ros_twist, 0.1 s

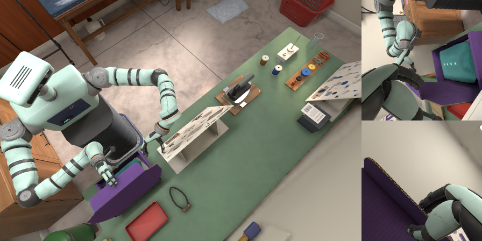R 566 1 254, 93 1 -37, 37 0 93, 24, tips 13 21 104, 18 58 105, 4 58 105. L 580 213 277, 59 -37 -72, 55 83 3, 60, tips 12 -3 105, 17 -75 105, 4 -76 106. Base. Camera 804 227 1078, -31 20 -93, 64 77 -5

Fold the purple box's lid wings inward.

right_twist: {linear: {x: -0.015, y: 0.004, z: -0.045}, angular: {x: 0.00, y: 0.11, z: 0.02}}
right_gripper: {position: 0.020}
right_thumb: {thumb_x: 0.000, thumb_y: 0.000, thumb_z: 0.000}
right_index: {index_x: 0.000, index_y: 0.000, index_z: 0.000}
right_middle: {middle_x: 0.000, middle_y: 0.000, middle_z: 0.000}
left_twist: {linear: {x: 0.000, y: 0.000, z: 0.000}, angular: {x: 0.00, y: 0.00, z: 0.00}}
left_gripper: {position: 0.060}
left_thumb: {thumb_x: 0.000, thumb_y: 0.000, thumb_z: 0.000}
left_index: {index_x: 0.000, index_y: 0.000, index_z: 0.000}
left_middle: {middle_x: 0.000, middle_y: 0.000, middle_z: 0.000}
cmd_vel: {linear: {x: 0.000, y: 0.000}, angular: {z: 0.00}}
